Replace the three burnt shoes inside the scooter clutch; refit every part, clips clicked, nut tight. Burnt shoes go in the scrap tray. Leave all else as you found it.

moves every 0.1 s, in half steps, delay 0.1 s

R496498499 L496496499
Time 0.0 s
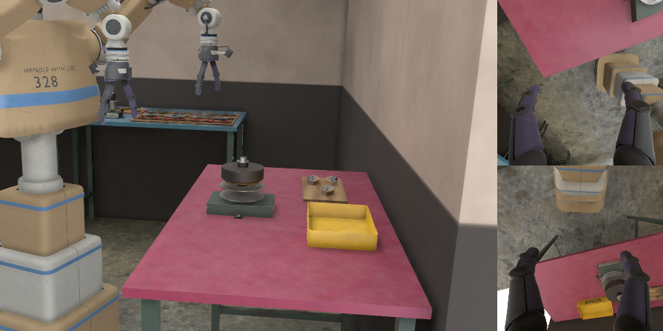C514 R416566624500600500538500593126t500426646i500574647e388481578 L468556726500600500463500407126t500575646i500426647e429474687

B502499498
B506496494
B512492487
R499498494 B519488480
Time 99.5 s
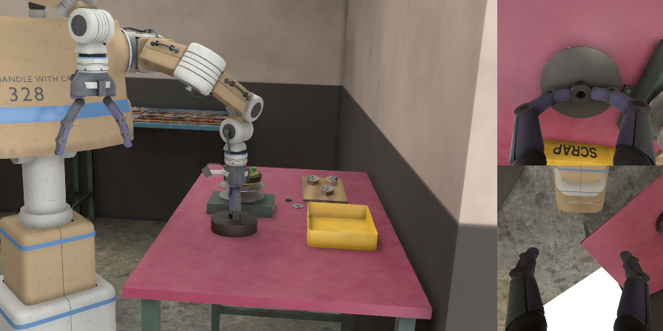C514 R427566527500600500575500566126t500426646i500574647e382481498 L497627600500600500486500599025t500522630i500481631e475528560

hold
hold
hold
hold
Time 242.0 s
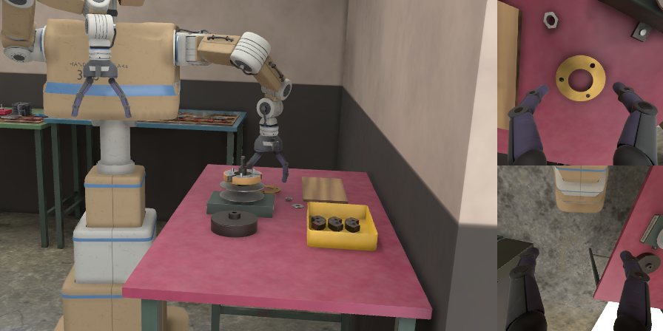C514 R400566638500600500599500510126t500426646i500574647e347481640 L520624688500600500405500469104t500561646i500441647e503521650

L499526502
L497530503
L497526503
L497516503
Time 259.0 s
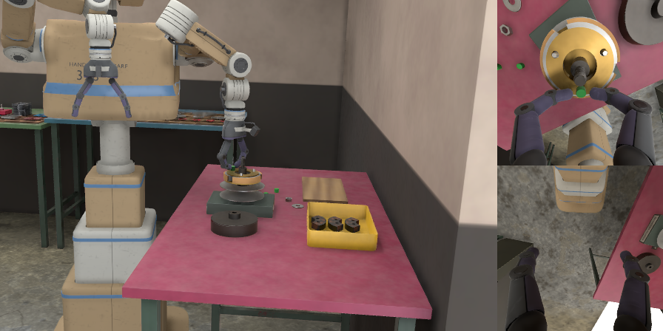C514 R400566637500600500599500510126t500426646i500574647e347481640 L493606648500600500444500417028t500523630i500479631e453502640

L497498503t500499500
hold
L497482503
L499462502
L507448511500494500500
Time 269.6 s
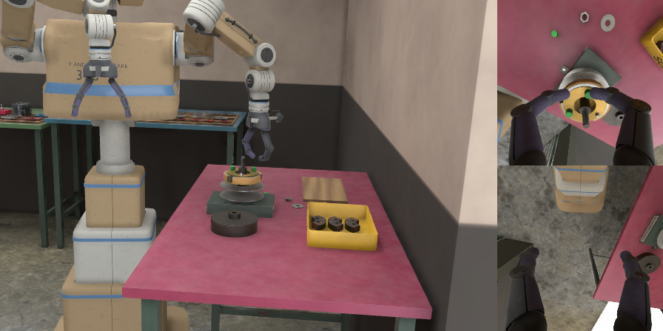C514 R400566638500600500599500510126t500426646i500574647e347481640 L513602659500600500576500435028t500522630i500478631e474495643

L528548592501416498500
L524566587501420498500e592556514
L520584576500432500500
L516592560500448500500
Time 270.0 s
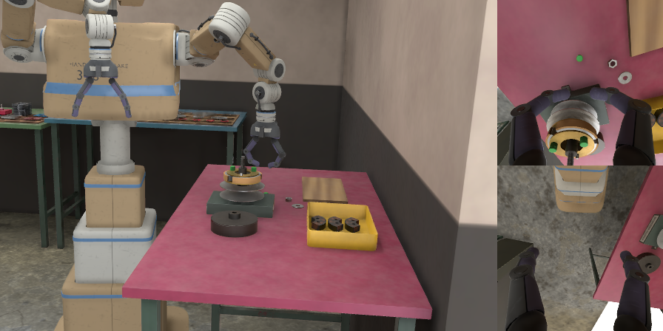C514 R400566638500600500599500510126t500426646i500574647e347482640 L518615674499600500598501478028t500522630i500478631e493506646

L509580536501470498500
L502562517501486498500
L496530505498496499500
hold
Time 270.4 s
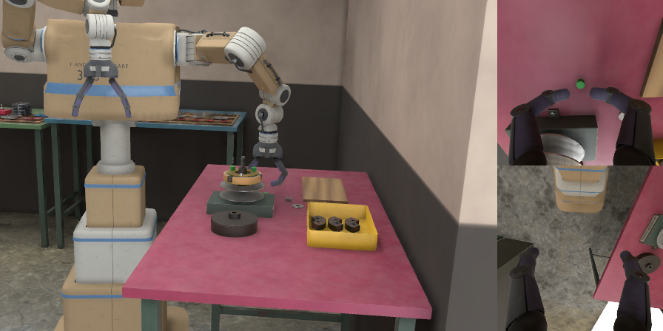C514 R400566637500600500599500510126t500426646i500574647e347481640 L519629679500600500600500492028t500522630i500478631e499519647

hold
hold
L500508500
L500520497
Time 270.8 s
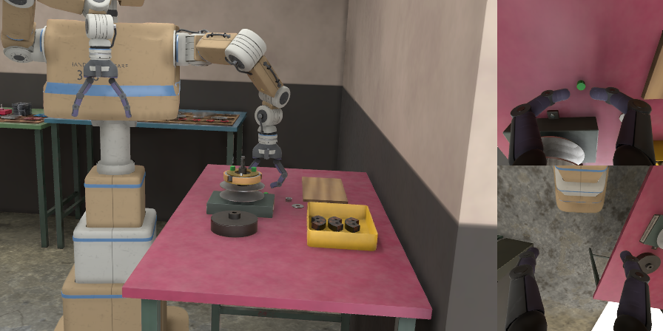C514 R400566638500600500599500510126t500426646i500574647e347481640 L519629679500600500600500492028t500522630i500478631e499520647

L498524499
L499520502
L497512503
hold
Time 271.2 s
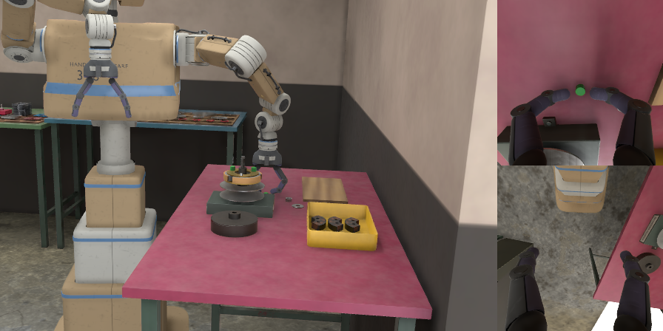C514 R400566638500600500599500510126t500426646i500574647e347481640 L519634679500600500600500492028t500522630i500478631e500524647

hold
Lt500493500i500505500
L497496500
Li500505500
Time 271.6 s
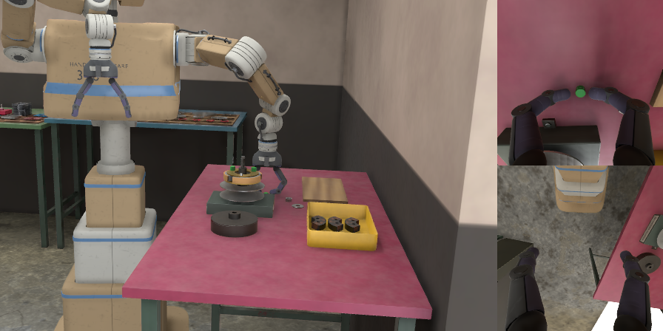C514 R400566637500600500599500510126t500426646i500574647e347481640 L519634679500600500600500492018t500516630i500481631e499524647

Li500505500
Lt500499500i500505500
Lt500498500i500505500
Lt500497500i500505500
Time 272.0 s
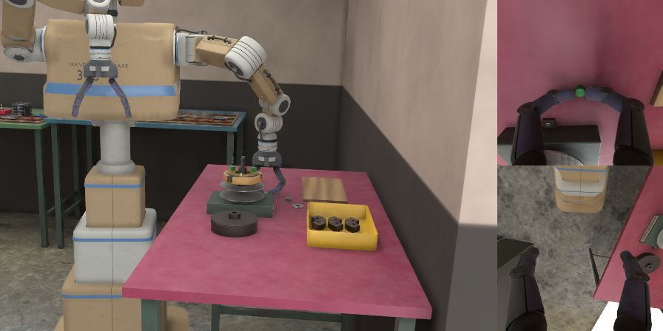C514 R400566638500600500599500510126t500426646i500574647e347481640 L519634679500600500600500492011t500514631i500487631e499524647

Lt500496500i500505500
Lt500497497i500506496
Lt500494495i500511492
Li500511493
Lt500492496i500512494
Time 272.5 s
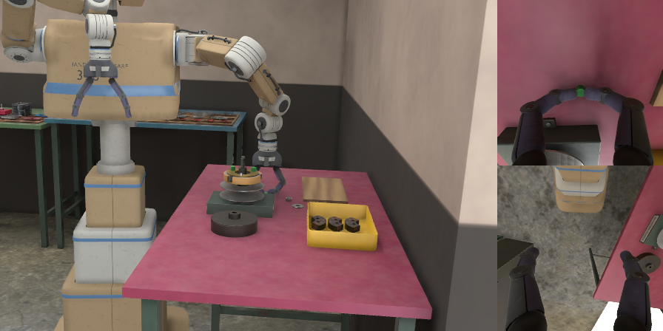C514 R400566638500600500599500510126t500426646i500574647e347481640 L519634679500600500600500492009t500514630i500488631e499524647

Lt500492496i500513493
Lt500491495i500514492
Li500515491
L499492502
L497466500t500490494i500516490
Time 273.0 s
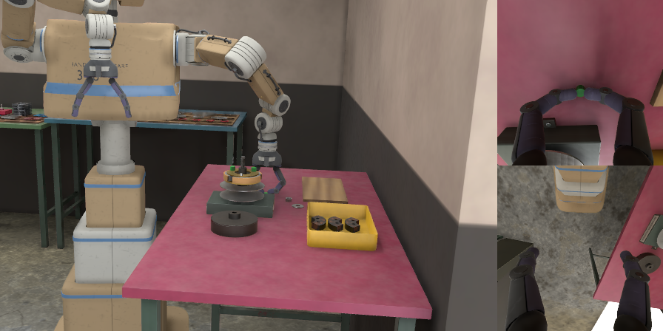C514 R400566638500600500599500510126t500426646i500574647e347481640 L519634679500600500600500492009t500513630i500488631e499524647

L495434496i500517490
L490400484t500489494i500518489
L482378465
L471372440t500488492i500519487e412378490
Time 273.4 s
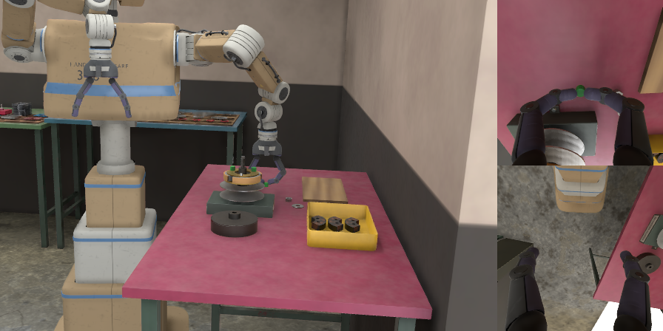C514 R400566638500600500599500510126t500426646i500574647e347481640 L518616675500600499600500492009t500513630i500488631e493507645

L463386423e393392495
L455400404t500487492i500521486e379414499
L451420390502500501500e382442505
L447442382t500486491i500522485e397466506
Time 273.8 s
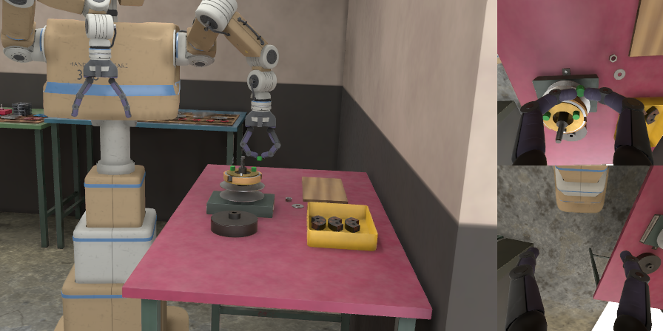C514 R400566637500600500599500510126t500426646i500574647e347481640 L510597658500600500600499492009t500513630i500488631e469488645

L446460383e422484506
L455486406t500485490i500523483
L470512436
L486532470t500484489i500525482
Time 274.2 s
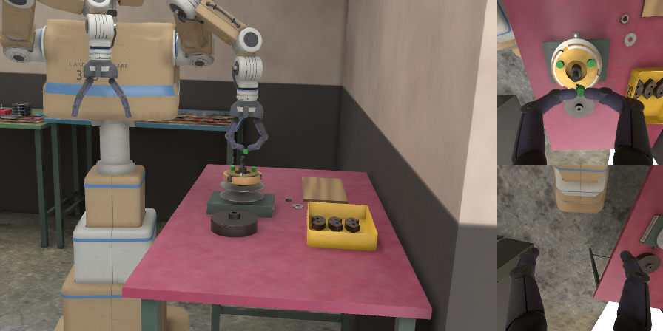C514 R400566637500600500599500510126t500426646i500574647e347481640 L500592635500600501600500492009t500513630i500488631e457488645

L494542492
L497544503i500526481
L497540503
L496524502t500483488i500527479
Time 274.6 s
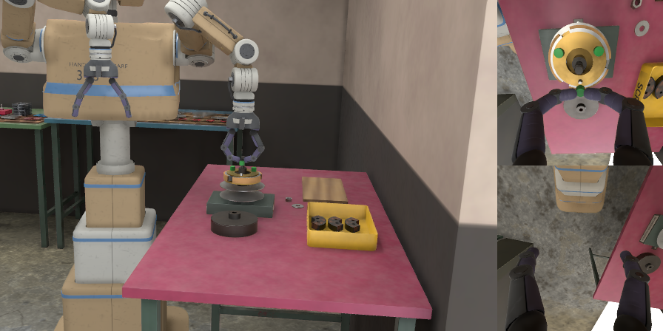C514 R400566638500600500599500510126t500426646i500574647e347481640 L500601634500600500600500492009t500513630i500488631e459495642

hold
Lt500482487i500528478
L500496503
Lt500481486i500529476
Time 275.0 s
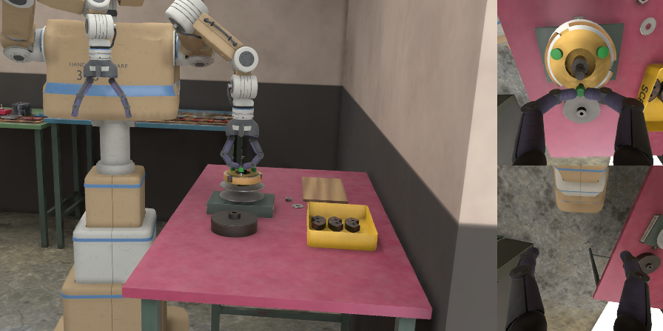C514 R400566638500600500599500510126t500426646i500574647e347481640 L500603634500600500600500492009t500513630i500488631e459496642

hold
L499500502
L499504502
L497508503
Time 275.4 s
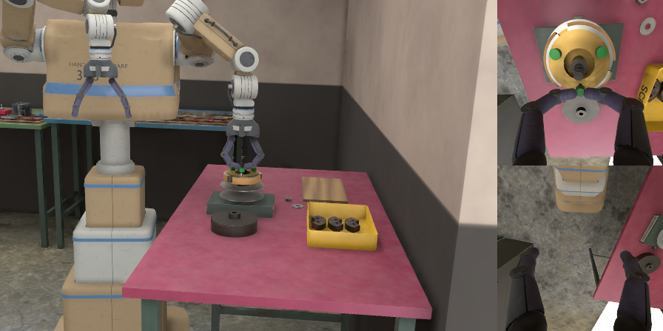C514 R400566638500600500599500510126t500426646i500574647e347481640 L500604634500600500600500492009t500513630i500488631e459496641

L497508503
L497508503
L499510502
L499510502
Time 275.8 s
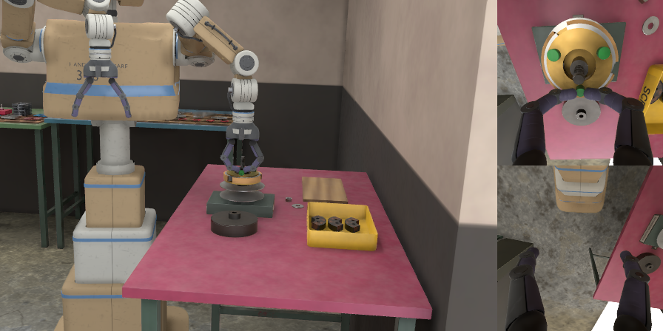C514 R400566638500600500599500510126t500426646i500574647e347481640 L500606634500600500600500492009t500513630i500488631e460498641

L499512502
L497516503
L497520503
L497524503
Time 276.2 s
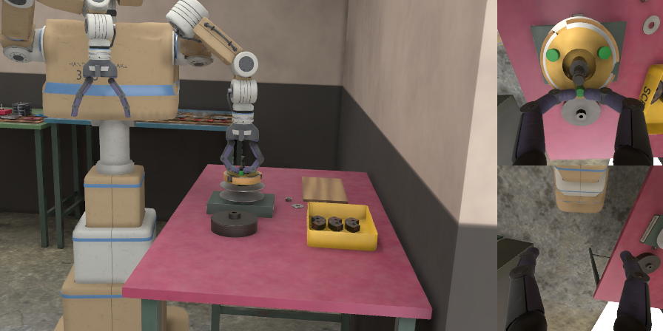C514 R400566638500600500599500510126t500426646i500574647e347482640 L500606634500600500600500492010t500513629i500487630e460499641

L500498500500500500500
L499496502i500530480
hold
Li500530477
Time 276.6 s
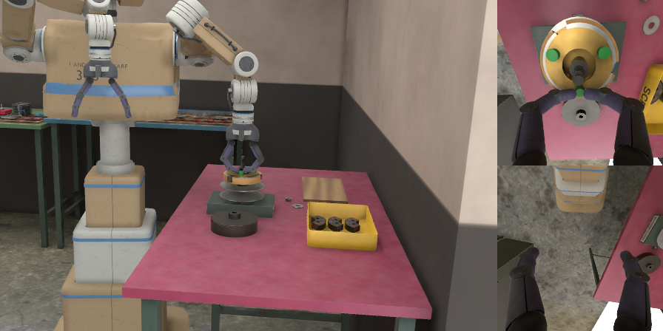C514 R400566638500600500599500510126t500426646i500574647e347482640 L500606634500600500600500492009t500513629i500487631e460498641

hold
hold
L499496502
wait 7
Lt500483487i500528479
Lt500492495i500514492
Lt500501500i500500501
Lt500503500i500498500
Lt500505500i500495500
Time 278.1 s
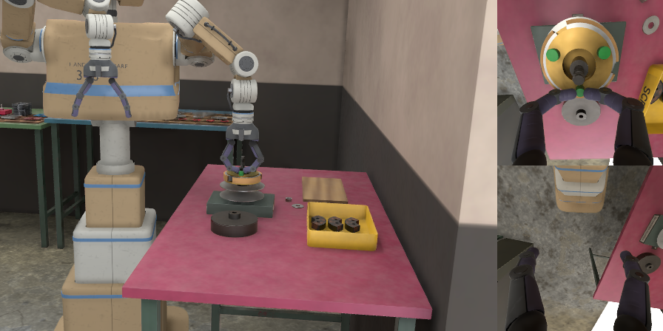C514 R400566638500600500599500510126t500426646i500574647e347481640 L500606634500600500600500492010t500513630i500487631e460498641

L497498503t500509500i500490499
Li500490499
Lt500504500i500495500
hold
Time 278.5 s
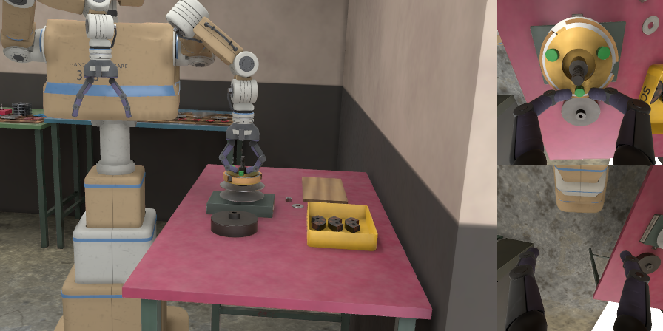C514 R400566638500600500599500510126t500426646i500574647e347481640 L500606634500600500600500492029t500522630i500477630e459498641

hold
Lt500502500i500499500
L499482502t500508501i500493500
L499464502t500508500
L497464479500498500500t500505500
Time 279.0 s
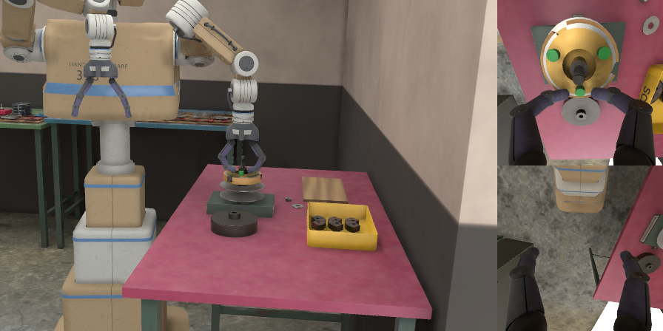C514 R400566637500600500599500510126t500426646i500574647e347481640 L500604634500600500600500492037t500527630i500474631e459496642

L492480447
L489510416502498501500
L488542395500496500500
L488564392e526586475
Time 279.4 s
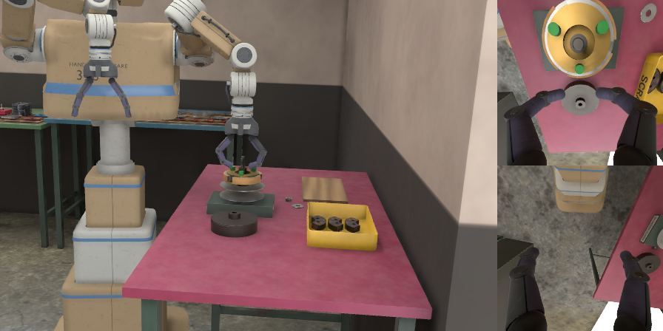C514 R400566638500600500599500510126t500426646i500574647e347481640 L499603621500600501600500494044t500530630i500471631e461500640

L489570400497496500500e525606476
L488566426e528598484
L490554453497498500500e527578496
L493534476
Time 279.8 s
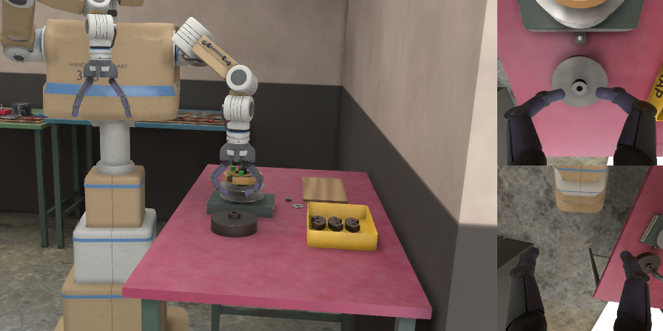C514 R400566637500600500599500510126t500426646i500574647e347481640 L497617602500600501600500496044t500530630i500471631e466518637

L498514493
L499500502
hold
hold
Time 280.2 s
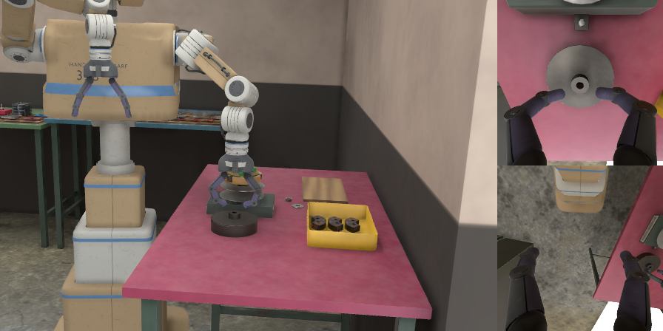C514 R400566638500600500599500510126t500426646i500574647e347481640 L497620600500600500600500497044t500530630i500471631e466521637

L497508503
L498522506e506532499
L499528504e507542501
L496530505e513532500
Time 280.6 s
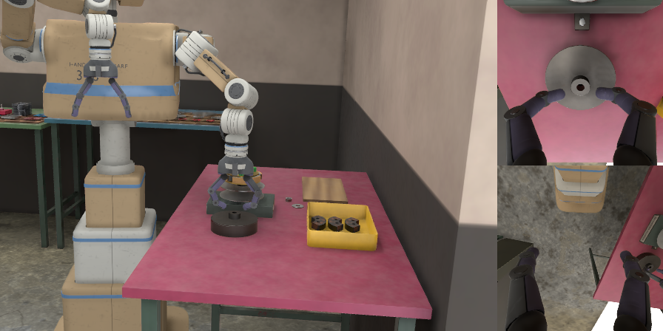C514 R400566638500600500599500510126t500426646i500574647e347481640 L497624600500600500600500497044t500530630i500471631e467525637

L497520503500500500500e513520503
hold
hold
Lt500496500i500503500
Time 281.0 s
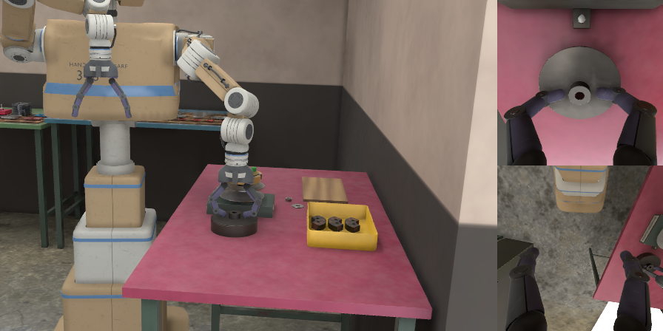C514 R400566638500600500599500510126t500426646i500574647e347481640 L497628600500600500600500497044t500530630i500471631e467527637

Lt500493500i500505500
Li500505500
Li500505500
Lt500498500i500505500
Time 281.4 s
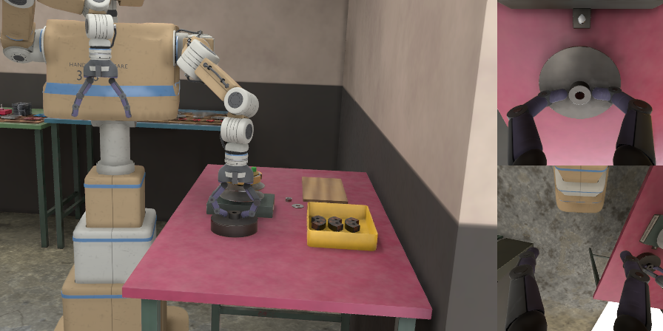C514 R400566637500600500599500510126t500426646i500574647e347481640 L497628600500600500600500497032t500524630i500476631e467527637

Li500505500
Lt500502499i500502499
L497496503t500494496i500514493
Lt500485492i500524485
Lt500481490i500527482
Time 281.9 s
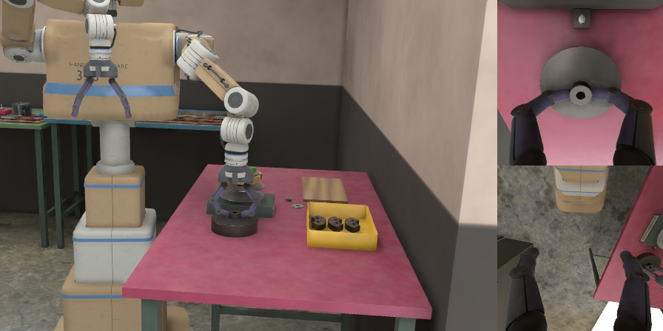C514 R400566637500600500599500510126t500426646i500574647e347481640 L497628600500600500600500497027t500523629i500480630e467527637

hold
Lt500480489i500529482
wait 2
Li500529481
hold
L497492503
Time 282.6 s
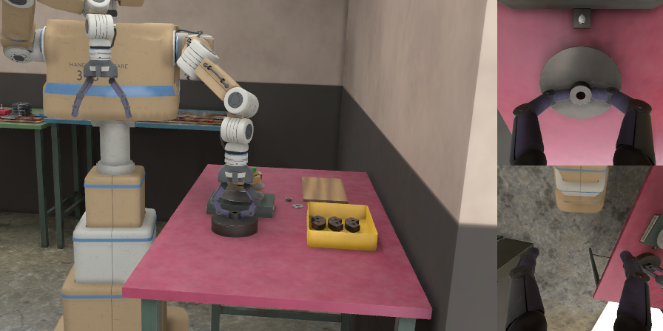C514 R400566637500600500599500510126t500426646i500574647e347481640 L497627600500600500600500497026t500522630i500480630e467527637

L497486503
L497472503
L497456503
L496426505
L498404509
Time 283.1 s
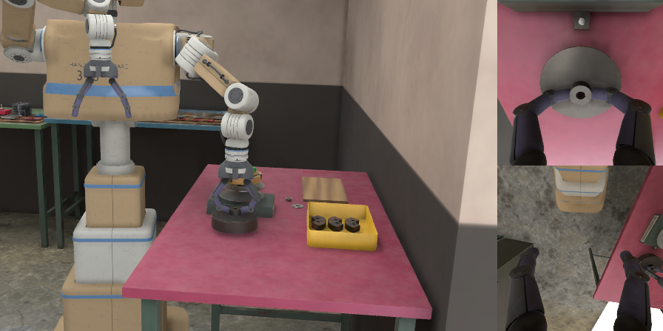C514 R400566637500600500599500510126t500426646i500574647e347481640 L497620600500600500600500497026t500522630i500480631e465521637

L500388516
L500388526
L500390538
L501394550
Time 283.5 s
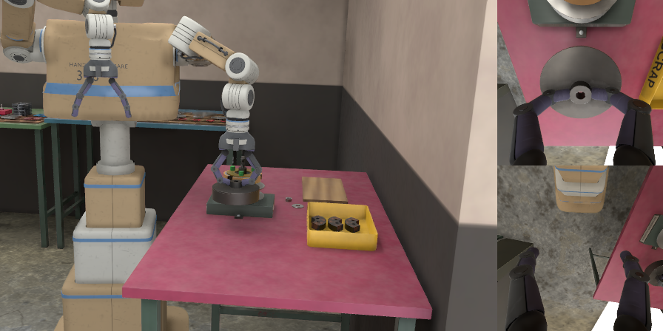C514 R400566637500600500599500510126t500426646i500574647e347481640 L497598605500600499600500497026t500522630i500480631e459506638

L504408565e478432521
L505418582e478430526
L505440595e481440526
L506458606e481454523
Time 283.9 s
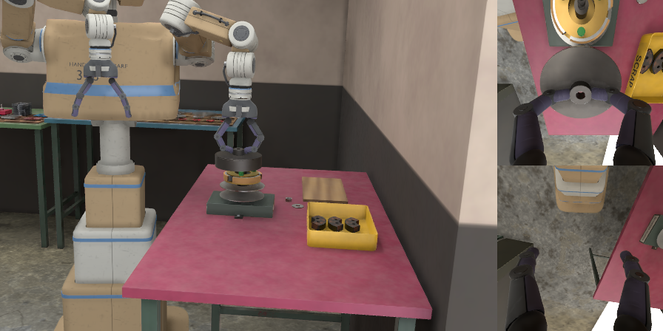C514 R400566638500600500599500510126t500426646i500574647e347481640 L498583620500600499600500497026t500522630i500480631e453493643

L506480609e492464519
L506502606e503476513
L504522583e508498499
L502536551e513520487
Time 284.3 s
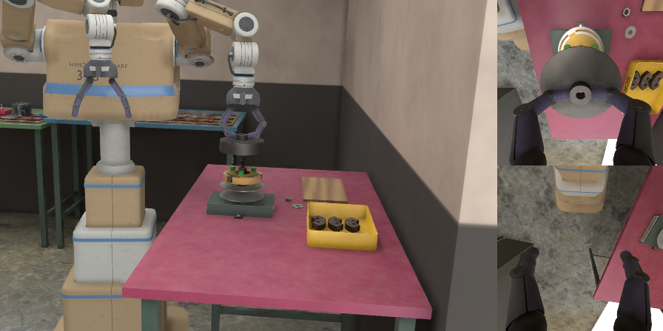C514 R400566638500600500599500510126t500426646i500574647e347481640 L500583640500600499600500497026t500522630i500480631e452488646

L499544523e512532482
L498544509e511532483
L499528504e509522489
L497508503e504510495
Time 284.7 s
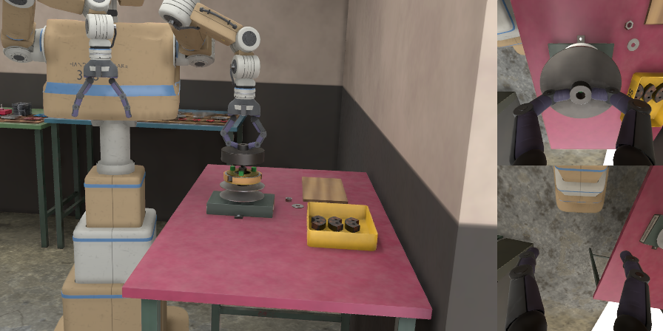C514 R400566637500600500599500510126t500426646i500574647e347482640 L500592643500600500600500497026t500522630i500480631e454494643

Le498502499
hold
hold
L499494502
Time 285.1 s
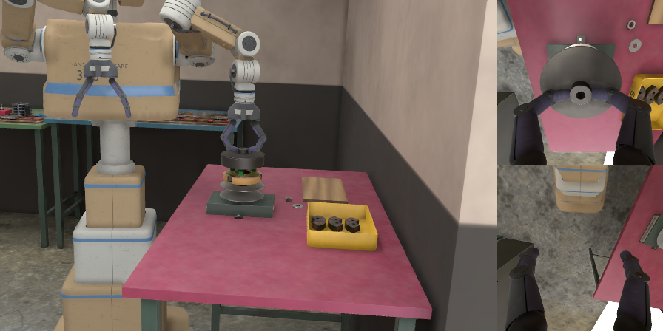C514 R400566638500600500599500510126t500426646i500574647e347481640 L500593643500600500600500497026t500522630i500480631e454494643

L499496502
L499500502
L499504502
L497504503
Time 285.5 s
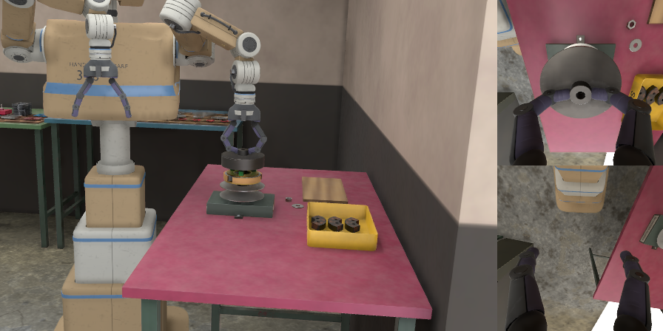C514 R400566638500600500599500510126t500426646i500574647e347481640 L500594643500600500600500496026t500522630i500480631e455495642

L497504503
L497506503
L499506502
L499504502
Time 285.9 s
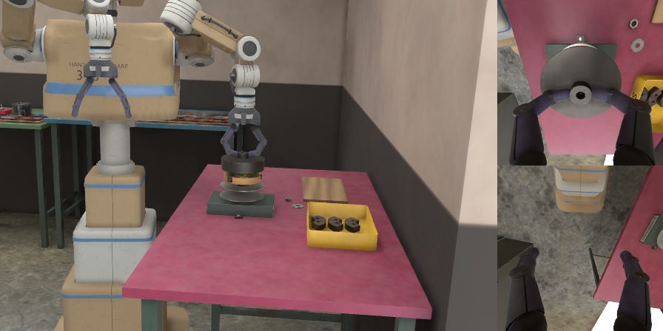C514 R400566638500600500599500510126t500426646i500574647e347481640 L500597643500600500600500497026t500522630i500480631e455497641

L497504503
L497506503
L497506503
L497506503
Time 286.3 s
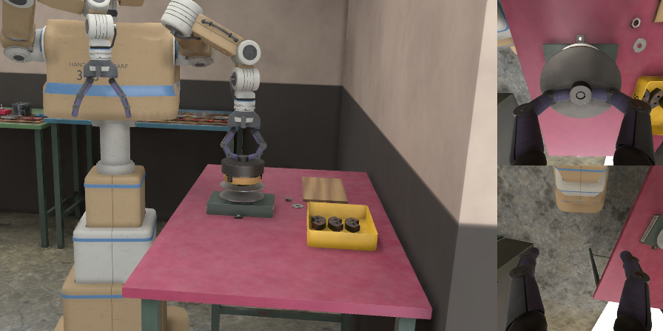C514 R400566638500600500599500510126t500426646i500574647e347481640 L500599643500600500600500497026t500522630i500480631e456499641

L499506502
L499504502
L497504503
L497504503
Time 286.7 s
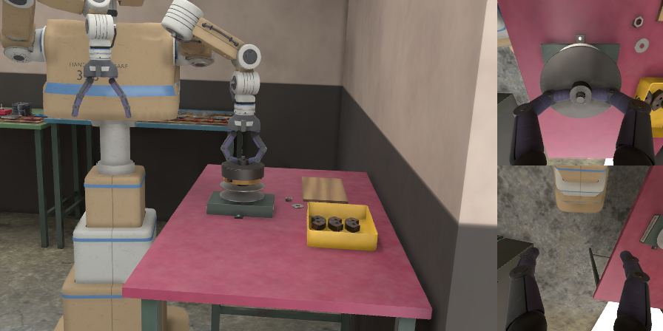C514 R400566637500600500599500510126t500426646i500574647e347481640 L500602643500600500600500497026t500522630i500480631e456500640

L499506502
L499504502
L497494503
hold
